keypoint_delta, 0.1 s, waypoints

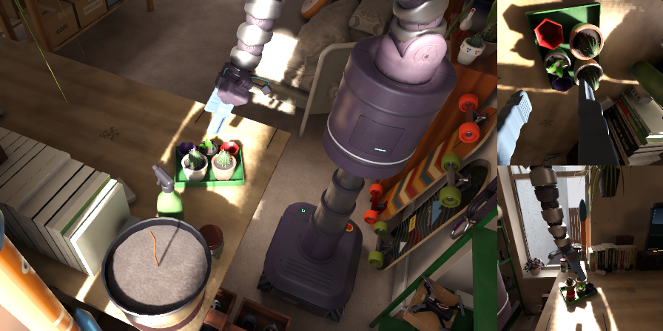R -36 764 800, -32 93 -19, 17 -14 -97, 86. Camera 940, 7 75 65, 100 -9 0

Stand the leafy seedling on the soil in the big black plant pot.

R499525512505500503493498502
